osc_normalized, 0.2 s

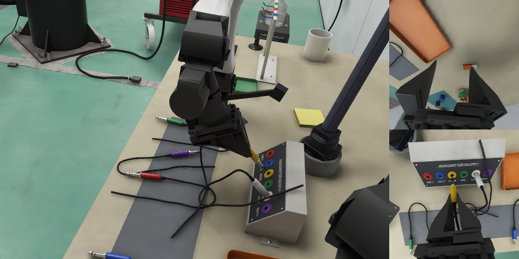R 210 -38 106, -24 36 -90, 66 74 12, 12. L 398 298 129, 1 1 -100, 1 100 1, 75. Camera 671 328 582, -52 -60 -61, -80 60 9

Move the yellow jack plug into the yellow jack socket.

[-0.020, 0.021, -0.030, 0.000, 0.000, 0.000, 0.95, 0.000, 0.000, 0.000, 0.000, 0.000, 0.000, -1.00]
